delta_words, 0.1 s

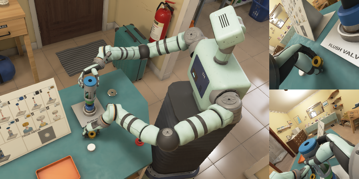R -79 871 736, 20 26 -95, -98 0 -20, 53, tips 12 5 105, 18 70 106, 3 71 105. L -52 1090 603, 0 100 0, 94 0 33, 39, tips 13 -13 105, 18 -64 106, 4 -64 106. Base. Camera 1105, 11 76 64, 99 -15 0

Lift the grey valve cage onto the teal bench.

R right 0 close 15t501518499i500490499m500493499 L up 13 open 14t500506500i500493500m500492500 B500500500
